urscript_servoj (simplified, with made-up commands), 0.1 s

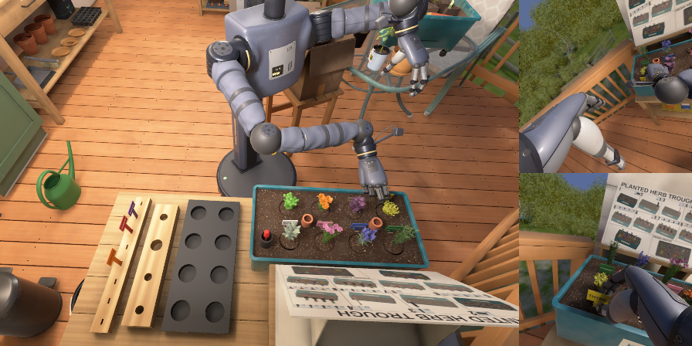R joints 80 12 -90 82 22 -86 122, 691 -17 961, 47 17 -87, 71 -65 27, 14, tips 15 32 125, 23 61 126, 6 61 125, -10 42 59, -22 40 54. L joints 112 48 -75 115 82 -98 65, 484 170 1192, 0 0 -100, -100 0 0, 96, tips 15 12 123, 21 -106 124, 4 -106 125, -13 -107 122, -28 -104 102. Torso joints 674. Base. Camera 798 -620 1699, -45 36 -82, 58 81 4
right: servoj([1.3935, 0.2149, -1.5672, 1.4276, 0.3919, -1.5029, 2.1237])
right: rq_move(218)
right: set_thumb([0.015, 0.032, 0.125])
right: set_index([0.023, 0.061, 0.126])
right: set_middle([0.006, 0.061, 0.125])
right: set_ring([-0.010, 0.042, 0.059])
right: set_little([-0.022, 0.040, 0.054])
left: servoj([1.9492, 0.8320, -1.3005, 2.0077, 1.4379, -1.7096, 1.1424])
left: rq_move(0)
left: set_thumb([0.015, 0.012, 0.123])
left: set_index([0.021, -0.106, 0.124])
left: set_middle([0.004, -0.106, 0.125])
left: set_ring([-0.013, -0.107, 0.122])
left: set_little([-0.028, -0.104, 0.102])
set_torso([0.674])
set_base([0.000, 0.000, 0.0000])

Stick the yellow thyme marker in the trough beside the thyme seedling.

right: servoj([1.3935, 0.2161, -1.5668, 1.4258, 0.3924, -1.5005, 2.1225])
right: rq_move(212)
right: set_thumb([0.015, 0.031, 0.125])
right: set_index([0.023, 0.062, 0.125])
right: set_middle([0.006, 0.063, 0.125])
right: set_ring([-0.010, 0.041, 0.063])
right: set_little([-0.021, 0.040, 0.057])
left: servoj([1.9487, 0.8308, -1.3012, 2.0064, 1.4372, -1.7093, 1.1420])
set_base([0.000, 0.000, -0.0001])
